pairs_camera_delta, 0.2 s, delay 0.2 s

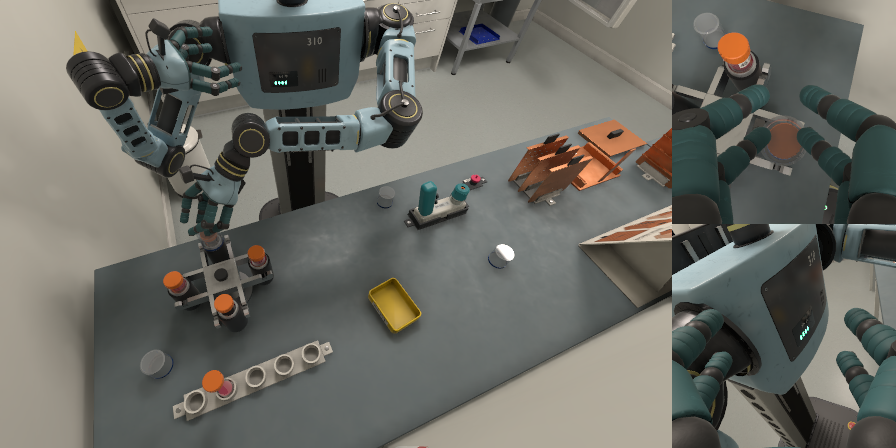R -235 -336 648, 71 -46 53, 61 78 -15, 85, tips 19 -51 131, 19 51 131, -19 51 131, -19 -51 131. L -287 0 665, -58 75 32, -62 -66 42, 20, tips 19 19 131, 19 -18 131, -19 -18 131, -19 18 131. Base. Camera 1541, 4 -57 -82

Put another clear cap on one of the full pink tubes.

R: position x=+0 y=+0 z=+0 grip=-1 thumb thumb_x=+0 thumb_y=+0 thumb_z=+0 index index_x=+0 index_y=+0 index_z=-1 middle middle_x=+0 middle_y=+0 middle_z=-1 ring ring_x=+0 ring_y=+0 ring_z=-1 | L: position x=+52 y=-12 z=-16 rotation rx=+0.2 ry=-2.0 rz=-3.0 grip=+64 thumb thumb_x=+0 thumb_y=+32 thumb_z=+0 index index_x=+0 index_y=-32 index_z=+0 middle middle_x=+0 middle_y=-32 middle_z=-1 ring ring_x=+0 ring_y=+32 ring_z=-1 | base forward=+0 left=+0 turn_left=+0.0
